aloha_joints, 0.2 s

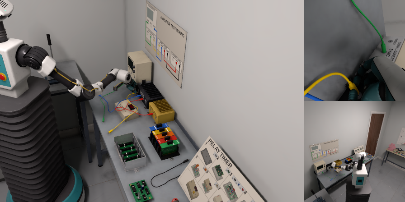R joints 18 36 71 33 -56 -68, 507 -557 31, 18 -60 -77, 73 62 -31, 1, tips 18 35 106, 20 58 107, 6 45 64, -11 43 56, -22 42 52. Torso joints 451. Base. Camera -1124 -1164 1207, 78 23 -58, 31 -95 3
[0.311, 0.620, 1.243, 0.582, -0.973, -1.188, 0.01, 0.018, 0.035, 0.106, 0.020, 0.058, 0.107, 0.006, 0.045, 0.064, -0.011, 0.043, 0.056, -0.022, 0.042, 0.052, 0.451, 0.000, 0.000, 0.000]

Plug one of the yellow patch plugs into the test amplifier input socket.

[0.331, 0.618, 1.217, 0.586, -0.969, -1.205, 0.00, 0.019, 0.050, 0.098, 0.021, 0.044, 0.098, 0.006, 0.045, 0.064, -0.011, 0.043, 0.056, -0.022, 0.042, 0.051, 0.451, 0.000, 0.000, 0.000]
